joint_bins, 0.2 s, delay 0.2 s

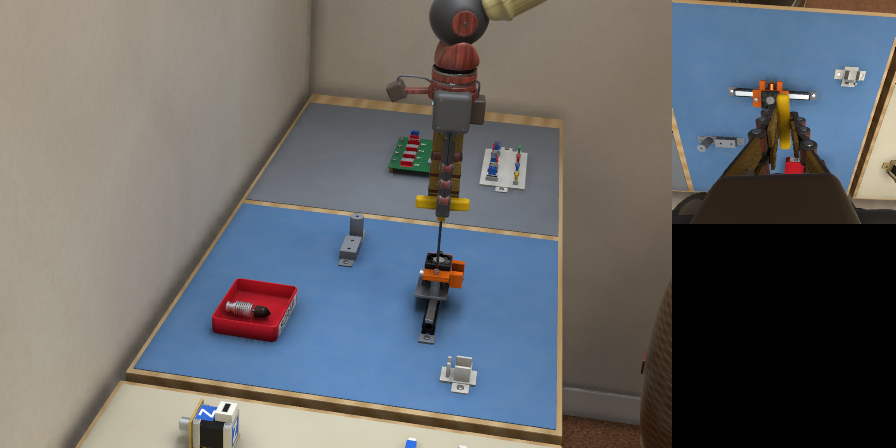R joints -30 4 24 90 0 61 -170, 502 273 193, -1 0 -100, -34 94 0, 14. Torso joints 136. Camera 54 1682 844, 36 -83 -43, -91 -42 4

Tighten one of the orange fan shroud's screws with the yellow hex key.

128 128 129 129 129 126 153 1 128
